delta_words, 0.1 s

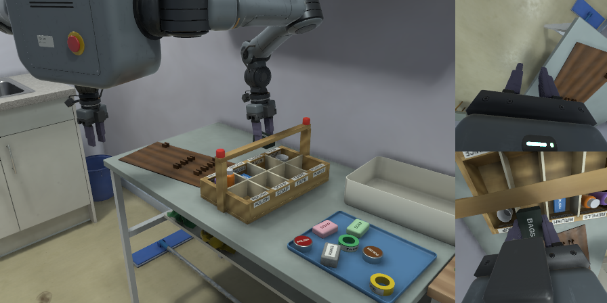R 110 508 1270, 10 99 -12, -75 0 -66, 43. L -474 520 1314, 0 100 0, 51 1 86, 34. Base. Camera 666, -1 40 92, 100 3 0

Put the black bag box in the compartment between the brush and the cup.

R right 2 down 40 near 3 tipnear 2 tipright 2 close 2 L right 1 tipaway 0 B500500500
